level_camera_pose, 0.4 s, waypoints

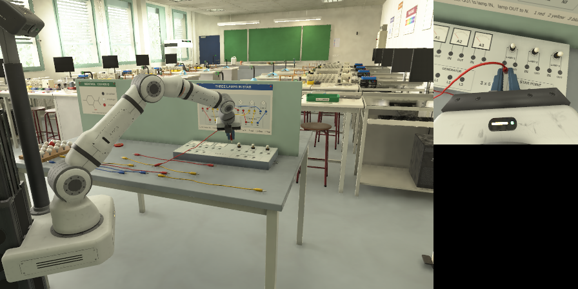R 61 399 1448, 14 82 55, 99 -7 -14, 11. Base. Camera 525, -1 29 96, 100 3 0
R515600612514582555599493486011 B500500500

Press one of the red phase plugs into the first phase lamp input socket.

R516609620514577562598500479000
